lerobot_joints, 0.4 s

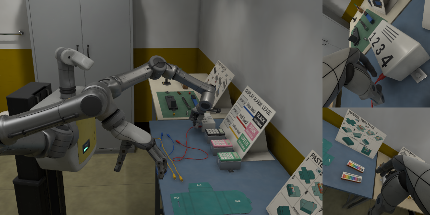R joints 70 120 -47 109 -69 71 -164, 442 -448 378, 0 0 -100, 100 0 0, 104, tips 9 -10 133, 25 112 135, 6 113 135, -11 113 131. L joints 88 75 -120 63 -91 84 -76, 544 637 30, -24 -6 -97, 26 -97 0, 10, tips 17 -32 123, 18 -70 123, 7 -47 77, -11 -44 69. Torso joints 678. Base. Camera 619 -1275 886, -13 92 -36, 99 15 1
{"right_j1.pos": 69.8, "right_j2.pos": 120.3, "right_j3.pos": -46.5, "right_j4.pos": 108.7, "right_j5.pos": -69.5, "right_j6.pos": 71.3, "right_j7.pos": -164.4, "right_grip.pos": 100, "right_thumb_x.pos": 8.8, "right_thumb_y.pos": -10.0, "right_thumb_z.pos": 133.1, "right_index_x.pos": 24.9, "right_index_y.pos": 112.3, "right_index_z.pos": 134.9, "right_middle_x.pos": 6.5, "right_middle_y.pos": 112.7, "right_middle_z.pos": 135.3, "right_ring_x.pos": -11.4, "right_ring_y.pos": 113.1, "right_ring_z.pos": 131.3, "left_j1.pos": 88.3, "left_j2.pos": 74.7, "left_j3.pos": -120.4, "left_j4.pos": 63.4, "left_j5.pos": -90.9, "left_j6.pos": 83.5, "left_j7.pos": -75.9, "left_grip.pos": 9, "left_thumb_x.pos": 16.6, "left_thumb_y.pos": -32.3, "left_thumb_z.pos": 122.6, "left_index_x.pos": 17.9, "left_index_y.pos": -69.7, "left_index_z.pos": 123.5, "left_middle_x.pos": 7.1, "left_middle_y.pos": -46.5, "left_middle_z.pos": 77.2, "left_ring_x.pos": -10.8, "left_ring_y.pos": -43.7, "left_ring_z.pos": 68.7, "t1.pos": 677.9, "forward.pos": 0.0, "left.pos": 0.0, "turn_left.pos": 0.0}

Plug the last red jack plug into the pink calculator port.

{"right_j1.pos": 69.8, "right_j2.pos": 120.4, "right_j3.pos": -46.6, "right_j4.pos": 108.7, "right_j5.pos": -69.4, "right_j6.pos": 71.2, "right_j7.pos": -164.5, "right_grip.pos": 100, "right_thumb_x.pos": 8.8, "right_thumb_y.pos": -9.9, "right_thumb_z.pos": 133.1, "right_index_x.pos": 24.9, "right_index_y.pos": 112.2, "right_index_z.pos": 134.9, "right_middle_x.pos": 6.5, "right_middle_y.pos": 112.7, "right_middle_z.pos": 135.4, "right_ring_x.pos": -11.4, "right_ring_y.pos": 113.0, "right_ring_z.pos": 131.4, "left_j1.pos": 89.5, "left_j2.pos": 74.9, "left_j3.pos": -120.1, "left_j4.pos": 62.3, "left_j5.pos": -90.3, "left_j6.pos": 85.9, "left_j7.pos": -76.5, "left_grip.pos": 9, "left_thumb_x.pos": 16.6, "left_thumb_y.pos": -32.2, "left_thumb_z.pos": 122.6, "left_index_x.pos": 17.8, "left_index_y.pos": -68.6, "left_index_z.pos": 123.5, "left_middle_x.pos": 7.1, "left_middle_y.pos": -46.8, "left_middle_z.pos": 80.4, "left_ring_x.pos": -10.8, "left_ring_y.pos": -43.9, "left_ring_z.pos": 71.2, "t1.pos": 677.9, "forward.pos": -0.1, "left.pos": 0.0, "turn_left.pos": 0.0}
